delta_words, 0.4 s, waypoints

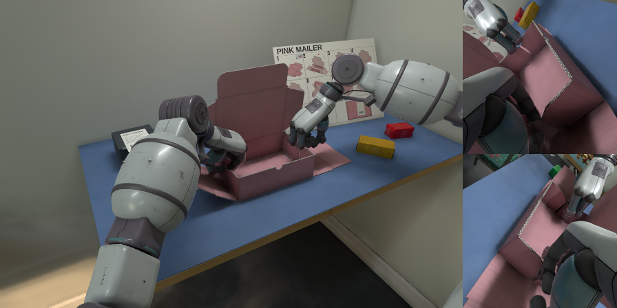R 216 499 802, -1 99 17, -91 6 -42, 0, tips 24 25 133, 28 41 107, 8 44 103. L -21 512 711, -14 95 27, -87 1 -49, 0, tips 23 -44 134, 28 -62 134, 9 -57 76. Base. Camera 541, 0 54 84, 100 0 0

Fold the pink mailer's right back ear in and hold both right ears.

R left 2 down 17 away 4 tipaway 3t500500500i502498492m499496502 L left 1 down 6 away 2 tipnear 1t504483491i503513490m500502504 B500500500
